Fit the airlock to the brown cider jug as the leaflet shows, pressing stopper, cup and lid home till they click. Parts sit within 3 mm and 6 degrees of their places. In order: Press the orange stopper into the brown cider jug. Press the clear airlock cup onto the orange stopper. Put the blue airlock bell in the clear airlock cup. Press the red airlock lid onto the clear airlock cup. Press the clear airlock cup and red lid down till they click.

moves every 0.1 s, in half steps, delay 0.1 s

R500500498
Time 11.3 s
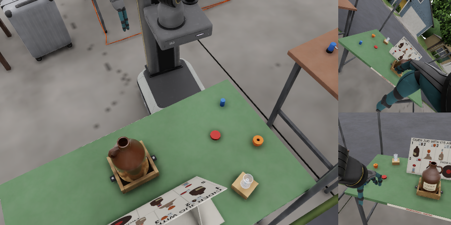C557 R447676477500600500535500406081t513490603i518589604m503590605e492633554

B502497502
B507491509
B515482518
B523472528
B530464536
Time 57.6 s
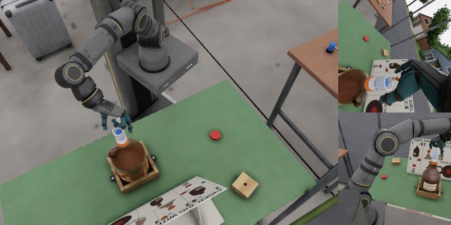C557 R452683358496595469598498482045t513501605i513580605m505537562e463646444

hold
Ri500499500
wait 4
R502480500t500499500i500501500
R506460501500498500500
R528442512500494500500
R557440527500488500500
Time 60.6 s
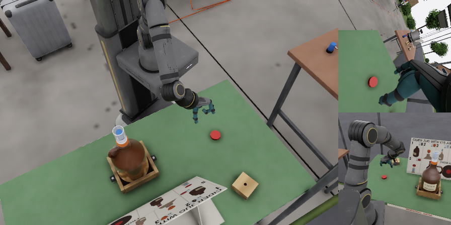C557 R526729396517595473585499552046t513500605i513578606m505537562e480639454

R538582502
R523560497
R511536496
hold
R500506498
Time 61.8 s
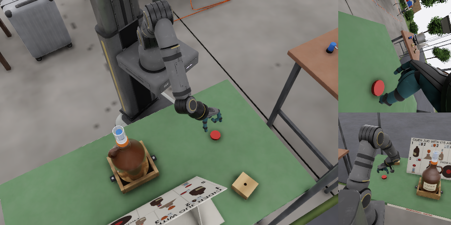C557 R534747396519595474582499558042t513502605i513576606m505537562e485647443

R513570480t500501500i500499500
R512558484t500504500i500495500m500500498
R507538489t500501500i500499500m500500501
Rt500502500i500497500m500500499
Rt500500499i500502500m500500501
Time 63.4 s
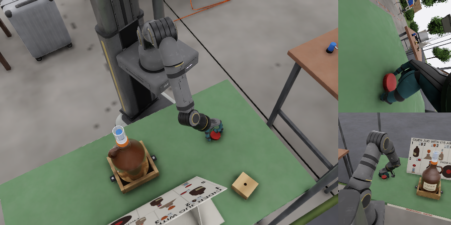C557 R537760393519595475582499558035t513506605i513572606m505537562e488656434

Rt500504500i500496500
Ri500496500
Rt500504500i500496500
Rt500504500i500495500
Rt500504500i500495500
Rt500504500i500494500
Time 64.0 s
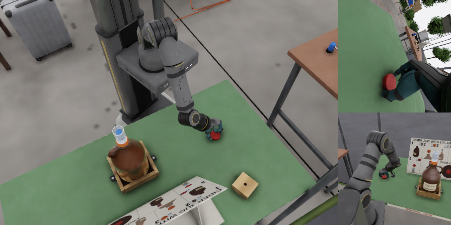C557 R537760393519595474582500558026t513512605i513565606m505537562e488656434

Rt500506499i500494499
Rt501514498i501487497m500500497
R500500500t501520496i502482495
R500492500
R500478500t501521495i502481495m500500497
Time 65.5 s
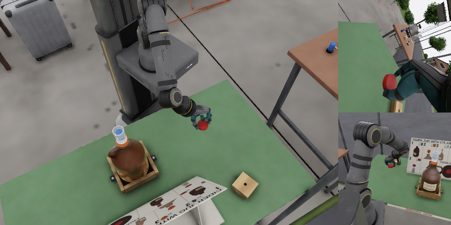C557 R519723385514595471591499541024t513513604i512562605m505538553e479640452

R414384464500526502500
R412382464502528502500
R414382464502528500500
R414382464500528500500
R414384464500526500500
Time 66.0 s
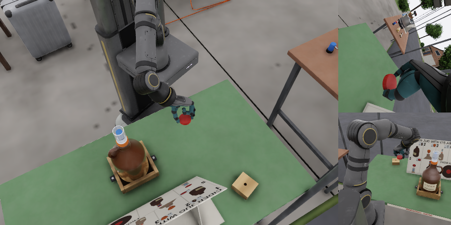C557 R503703379509595470597499526024t513513604i512562605m505538553e475637458

R412386464500526500500
R408388461500528500500
R404392460500532500500t501521496
R399402457500532500500
R392414453500530500500
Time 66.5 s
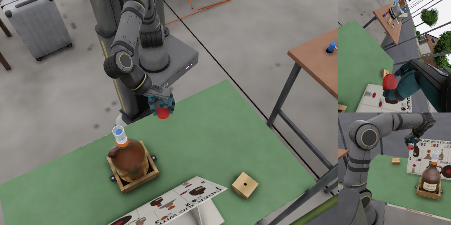C557 R486681372503595469600499507024t513513604i512562605m505538553e472637459

R382432451500528500500
R374456447500526500500
R374482447500524502500
R386506452500522500500
R410522462500518500500
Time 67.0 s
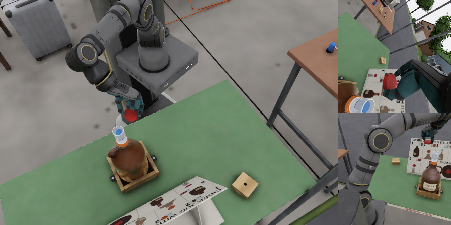C557 R462670363497595469599499489024t513513604i512562605m505538553e467642449

R440530474
R469528485
hold
hold
hold
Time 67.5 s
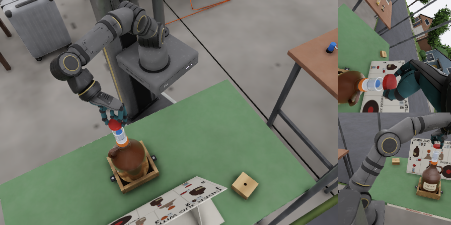C557 R452675358495595469598499483024t513513604i512562605m505538553e462646442

Rt500521495
R502500500500500502500
hold
hold
hold
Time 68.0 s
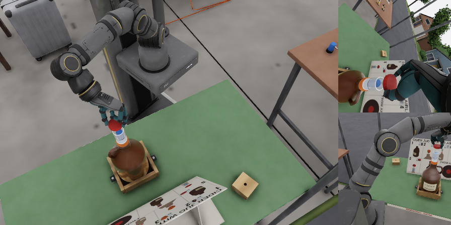C557 R452675358495595469598500482024t511514604i512562605m505538553e462646443

R502516498t503528493i504474492
R503534497t503529492i504473491
R503546497
R503546497
R500540498
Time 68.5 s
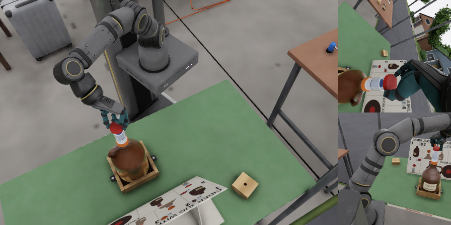C557 R452680358495595469598500482023t511514604i512562605m505538553e463646443

R500534500
R500530500
R502526500
R502520500
Rt505529492
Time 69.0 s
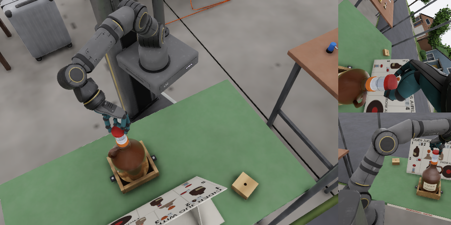C557 R452685358495595468598500482023t510514604i512562605m505538553e463645444

R500508498
R500498498
hold
hold
R500500498
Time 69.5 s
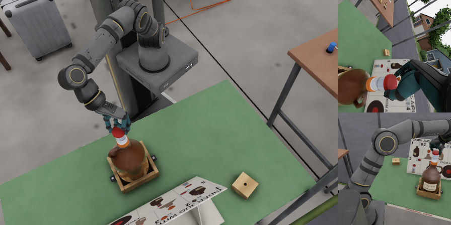C557 R453685358495595469598500482023t511514604i512562605m505538553e463645444

hold
R500500498
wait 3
R500498498
R500496498
hold
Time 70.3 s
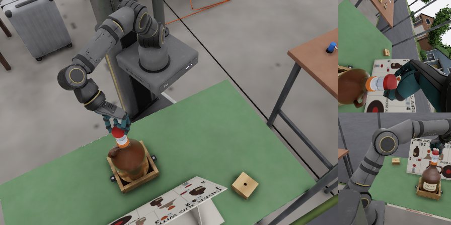C557 R452685358494595469598500482023t511514604i512562605m505538553e463645444

R502496500
hold
hold
hold
hold
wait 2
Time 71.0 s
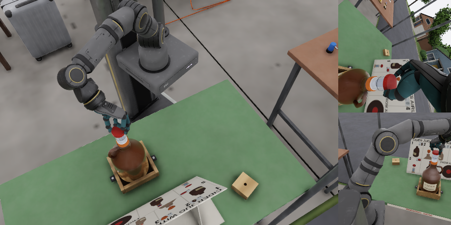C557 R452685358494595469598500482023t512514604i512562605m505538553e463645444

hold
hold
R502498498
R502496498
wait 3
R502480500
R502464500
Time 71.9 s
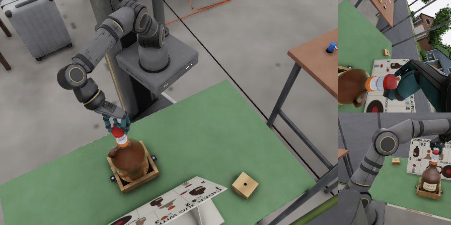C557 R452684358494595469598500482023t512514604i512562605m505538553e463645444

R502450500
R502450500
R500462500
hold
hold
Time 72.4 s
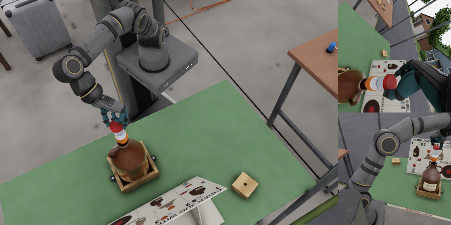C557 R453676358494595469598500482023t512514604i512562605m505538553e463646443

hold
hold
R502512498500500502500t503532490i505471490
R502524498501500504500t503534488i505469488
R502534498
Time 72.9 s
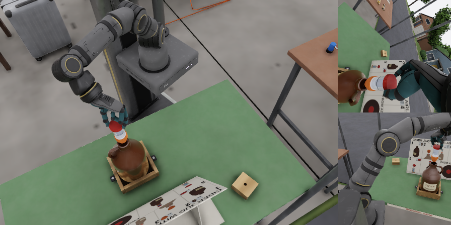C557 R453677358494595469598500482023t512514604i512562605m505538553e462646443

R500534500
R500532500
R500530500t507533489i499468487
R502530500t510532489i499467487
R500534498
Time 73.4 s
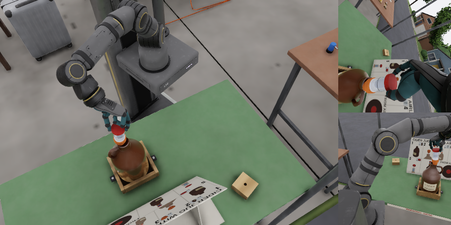C557 R453682358493595469598502482021t505516603i515562605m505538553e464645444

R498538498t513532489i502468487
R499534496
R500520500t508534487i505470488
R500518500
R500510498
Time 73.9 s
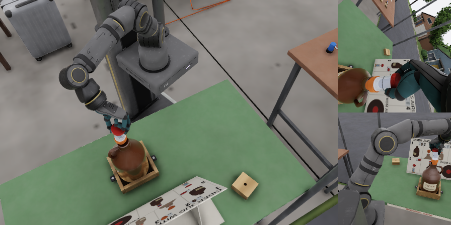C557 R453686358493595469598502482018t511518604i512559605m505538553e464645444

R500504498t505533488i506467486
R500502498
hold
hold
hold
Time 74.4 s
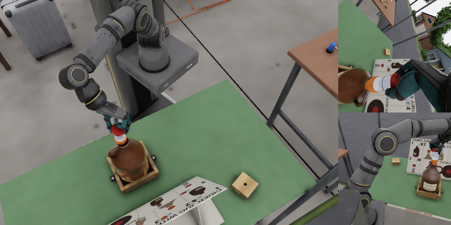C557 R453685358493595469598502482018t510518604i513559605m505538553e464645444

R500496498
R500488498
R500484500498500498500
R500482500495500495500
R500486502490500490500
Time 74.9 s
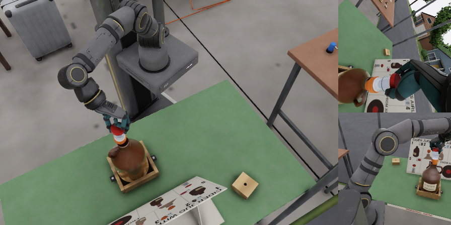C557 R453684358494595469598501482018t510518604i513559605m505538553e463645444

R497490503487500485500t507534487i505468486
R497494503487500485500
R498496502489500487500
R500498502
R500500500497500495500
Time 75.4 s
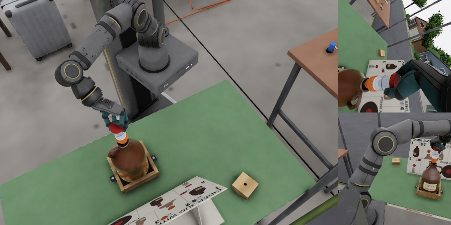C557 R452682358501592462598492483018t513517604i512559605m505538553e462644446

hold
hold
hold
R502502498499500504500
R502506498499500506500t502534487
R502508498498500508500
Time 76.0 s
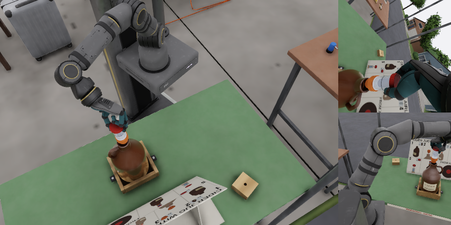C557 R452682358502592461598491483018t513517604i512559605m505538553e462644447

R502508498500500508500
hold
R502502498501500504500
R500500500500500502500
hold
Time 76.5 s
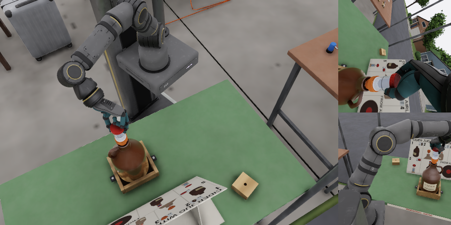C557 R452684358498592461598495483018t512517604i512559605m505538553e463643447

hold
hold
R502504500500500498500
R502510500502500498500
R502516500
R502520500
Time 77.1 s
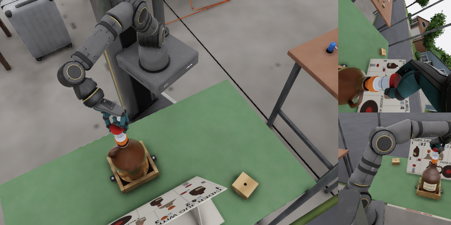C557 R452684358498592461598494483018t512517604i512559605m505538553e463643447

hold
hold
hold
R500500498
hold
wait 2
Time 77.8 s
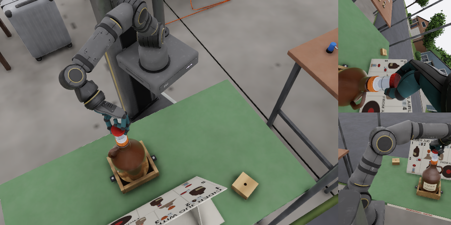C557 R452687358499592462598494483018t512517604i512559605m505538553e463643447

R502508500
R502518500
R502526500t502534487
R502526500
R500522500
R500518498
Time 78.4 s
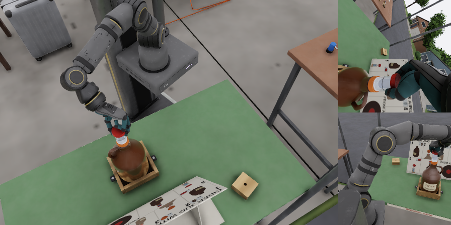C557 R452689358499592461598494483018t509518604i512559605m505538553e463643447

R501508496
R501502496
hold
R501502496
hold
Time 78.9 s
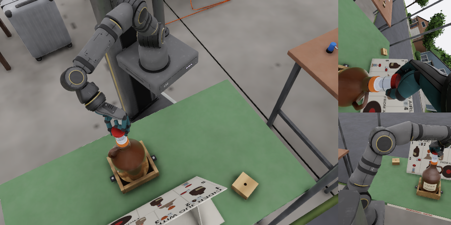C557 R452689359499592461598494483018t509518604i512559605m505538553e463643447

Rt506533488
hold
hold
R502502498500500500500
R502498498
hold
R501496496
hold
hold
R502498498
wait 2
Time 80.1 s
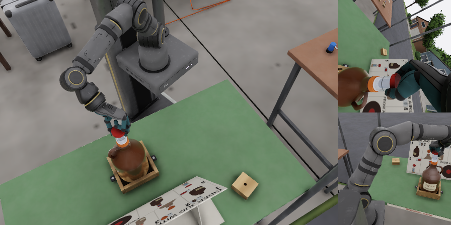C557 R452689358499592461598494483018t510517604i512558605m505538553e463643447

hold
Rt503518496i503483495
Rt500501500i500499500
Rt500499500i500501500
Rt499499500i499502500
Rt500499500i500502500
Rt500498500i500502500
Rt501493499i500508500m500499503
Rt501489500i500513500m500499506
Rt502486500i501517500m500498506
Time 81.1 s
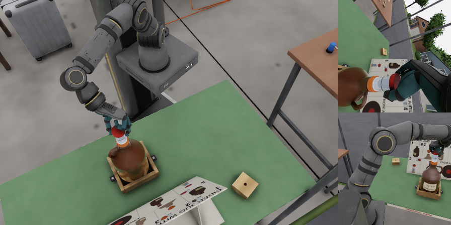C557 R453689358499592461598494483028t511511604i512565605m505537554e463643447

R500500500t502486500i501516500m500500505
Rt501491500m500500504
Ri500504500
Rm500500502
hold
R500490500
R502474500
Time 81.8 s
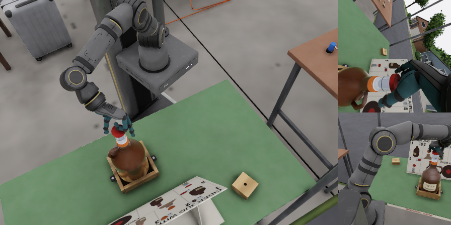C557 R452689358499592461598494483052t512496604i513583606m505536562e463643447

R502448502
R501420504
R502404527496500499500
R505406562490500500500
R508418594484500500500
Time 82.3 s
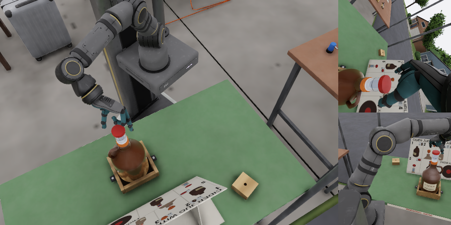C557 R452679359499592461598494483052t512496604i513583606m505536562e463643448

R510432611481500502500
R510448603483500502500
R508464582487498501500
R506478555492498500500
R504488530
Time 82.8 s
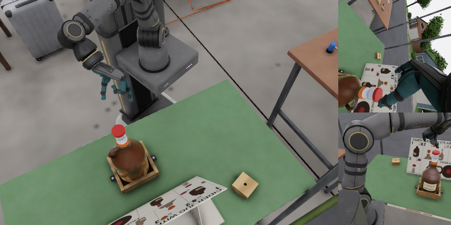C557 R454665377498587451598493483052t512496604i513583606m505536562e467634469

hold
R502498502500500500500
hold
hold
hold
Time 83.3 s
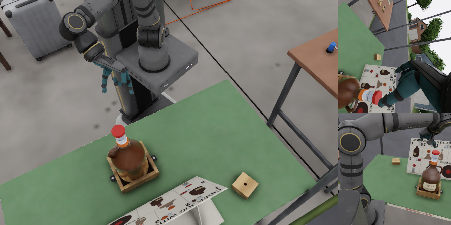C557 R454664381498586449598492484052t512496604i513583606m505536562e468634473

hold
hold
hold
hold
hold
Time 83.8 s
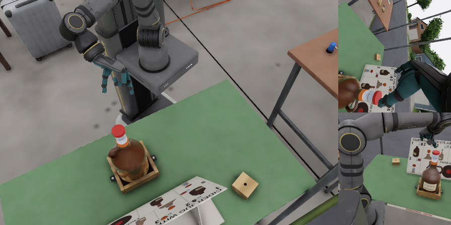C557 R454664381498586449598492484052t512496604i513583606m505536562e468634473

done
